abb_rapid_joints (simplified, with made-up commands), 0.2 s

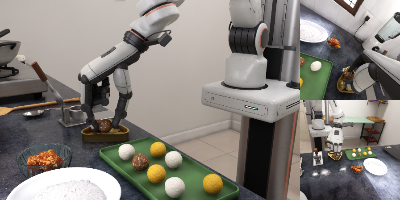R joints -7 23 104 -55 34 64, 713 16 44, 1 0 -100, 87 -49 1, 14, tips 21 42 177, 22 91 179, 9 62 95, -15 59 84, -31 58 76. Torso joints 459. Camera 1132 618 309, -66 -70 -28, -73 69 0
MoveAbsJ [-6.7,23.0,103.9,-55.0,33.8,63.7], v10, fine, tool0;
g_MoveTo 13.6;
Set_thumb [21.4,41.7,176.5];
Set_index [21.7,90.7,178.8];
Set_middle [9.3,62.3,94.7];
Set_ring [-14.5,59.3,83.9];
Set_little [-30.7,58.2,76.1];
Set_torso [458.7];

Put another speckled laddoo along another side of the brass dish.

MoveAbsJ [-6.8,23.8,104.4,-56.5,32.8,66.0], v60, fine, tool0;
g_MoveTo 11.6;
Set_thumb [21.4,41.6,176.5];
Set_index [21.7,90.2,178.7];
Set_middle [9.1,62.2,95.2];
Set_ring [-14.8,59.7,83.6];
Set_little [-30.0,57.9,76.7];
